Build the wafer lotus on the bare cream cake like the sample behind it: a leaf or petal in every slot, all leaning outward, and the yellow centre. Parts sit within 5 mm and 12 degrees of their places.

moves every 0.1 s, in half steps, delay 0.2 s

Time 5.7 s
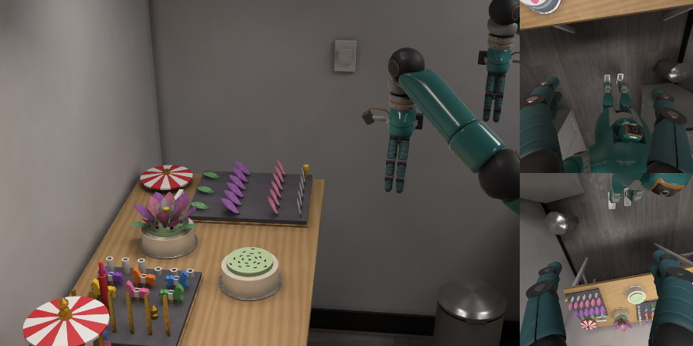C527 R640669673499600500472499404126t500425646i512574647m488574647e695648709 L574679605501600499529500596126t500575645i512426647m488426647e611655552

B522484520
B526480525
B531477529
B535475533
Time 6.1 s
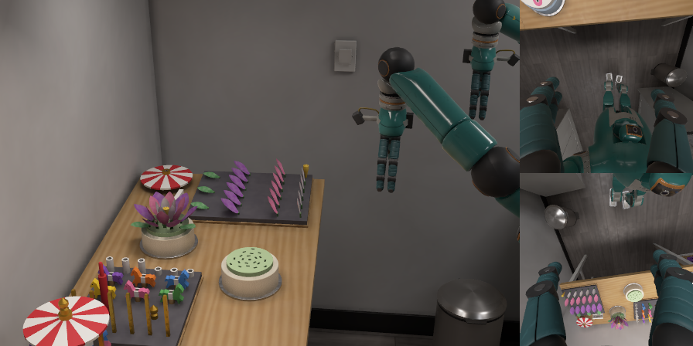C527 R629669679499600500478500402126t500425646i512574647m488574647e682648718 L566679607501600499523500597126t500575645i512426647m488426647e607655555

B539472537
B542470540
B544469542
B547467545
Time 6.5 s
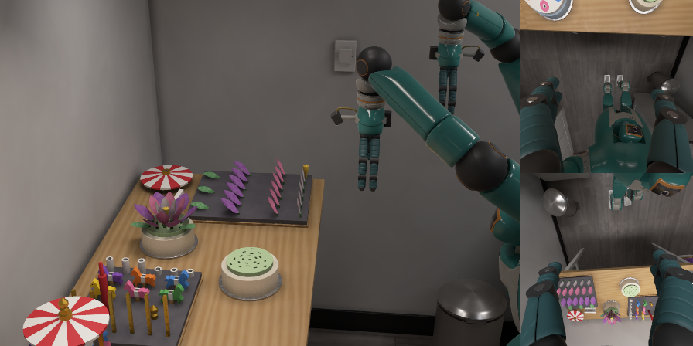C527 R608669687499600500489499401126t500425646i512574647m488574647e656648731 L554679609501600499512500599126t500575645i512426647m488426647e600655562

B549465546
B550465547
B550465547
B550465547
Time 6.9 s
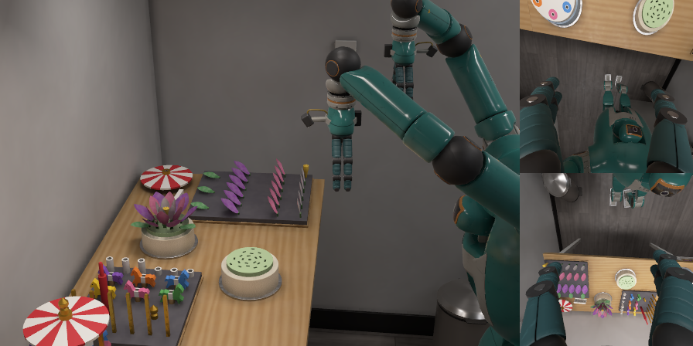C527 R580669694499600499503499400126t500425646i512574647m488574647e622648744 L538678608501600499498501600126t500575645i512426647m488426647e590654568

B548466546
B547467545
B545468543
B543469540
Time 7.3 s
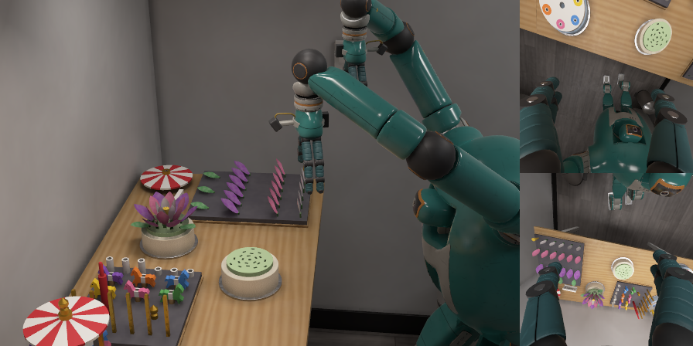C527 R551669696499600499518499402126t500425646i512574647m488574647e585648752 L521678605501600500483501599126t500575645i512426647m488426647e579654573

B540471537
B536474535
B531477531
B527480526
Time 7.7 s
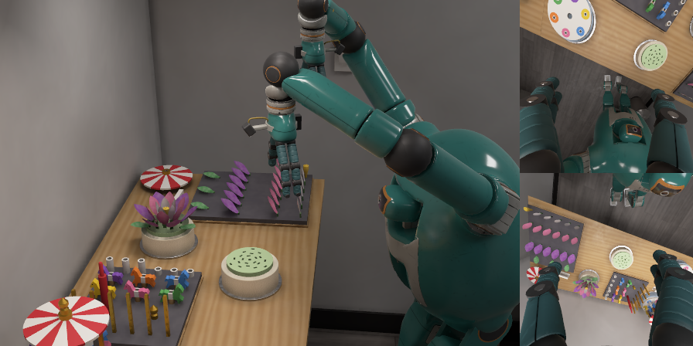C527 R526669695500600499529499404126t500425646i512574647m488574647e554648754 L508679601501600500472501596126t500575645i512426647m488426647e569654576

B523484522
B518487517
B513490512
B507494507
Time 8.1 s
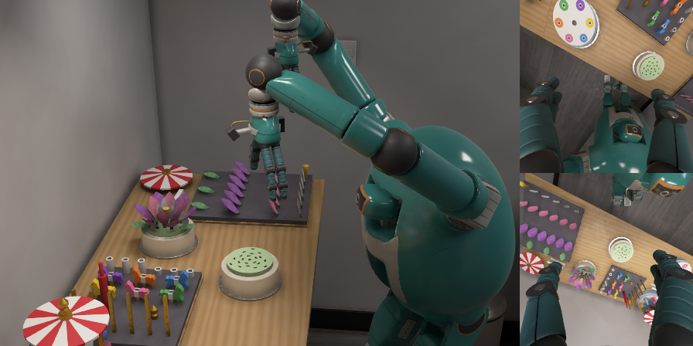C527 R513669692500600499536499407126t500425646i512574647m488574647e536648754 L501679598501600500465501594126t500575645i512426647m488426647e563654577

hold
hold
hold
hold
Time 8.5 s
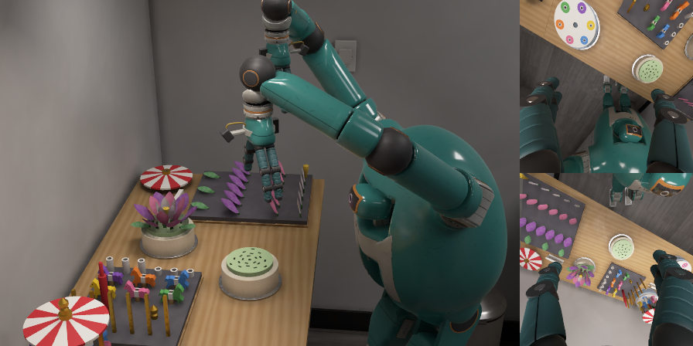C527 R511669692500600499537499407126t500425646i512574647m488574647e533648754 L500678598501600500464501593126t500575645i512426647m488426647e562654578

hold
hold
hold
hold
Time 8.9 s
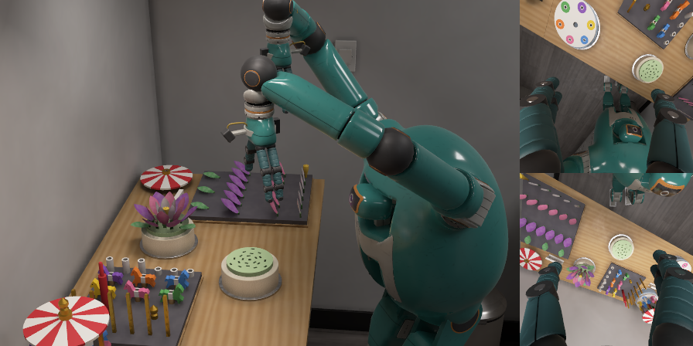C527 R510669692500600499537499407126t500425646i512574647m488574647e533648754 L500679597501600500464501593126t500575645i512426647m488426647e562654578

hold
hold
hold
R499500502
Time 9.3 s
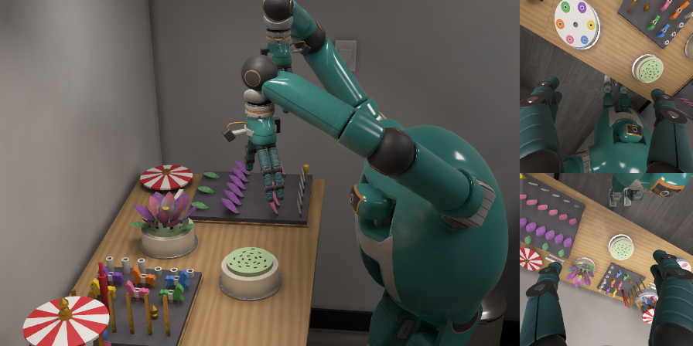C527 R511669692499600499537499407126t500425646i512574647m488574647e533648754 L500678597501600500464501593126t500575645i512426647m488426647e562654578

R496498507499504502500
R488498515499506504500
R484496522500508506500e512498515
R480496529499512508500e517496518
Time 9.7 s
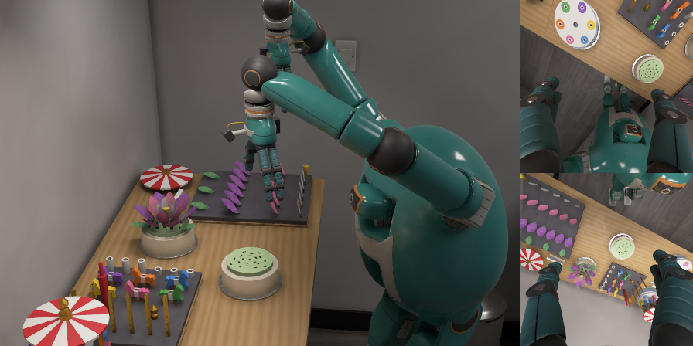C527 R509669694498600499535499406126t500425646i512574647m488574647e533648755 L500678597501600500464501593126t500575645i512426647m488426647e562654578

R476496534497514509500e517500525
R471496543497516509500e517504529
R467496552497518509500e519504532
R465496560496520511500e519506536
